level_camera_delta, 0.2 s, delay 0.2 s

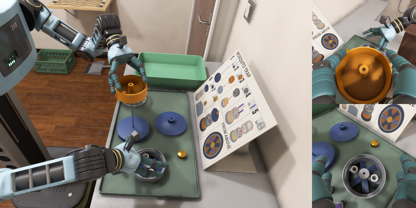R -8 571 376, 59 61 54, 68 0 -74, 112, tips 19 -73 127, 19 73 127, -19 73 127, -19 -73 127. L -65 417 544, 39 57 -72, -88 0 -48, 74, tips 19 49 134, 19 -41 136, -19 -61 131, -19 61 132. Base. Camera 673, 3 68 73, 100 -4 0

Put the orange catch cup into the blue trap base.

Rt500500500i500500500m500500500r500500500 L501546500500500500499t500500500i500500500m500520504r500480504 B500500500
